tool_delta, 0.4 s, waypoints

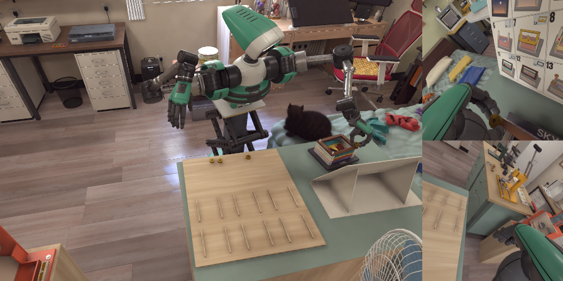R -101 616 842, 0 100 0, -27 0 -96, 96, tips 15 -12 123, 21 106 124, 4 106 125, -13 107 122, -28 104 102. L 683 823 916, 0 100 0, -97 0 24, 17, tips 16 -30 124, 23 -63 125, 6 -62 125, -10 -40 60, -21 -39 54. Base. Camera 925, 0 66 75, 100 0 0

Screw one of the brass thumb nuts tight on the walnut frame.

R500500500500500500500t500500500 L498500501500500588485t498489497i499505498m500505498r500498496l500499499 B500500500
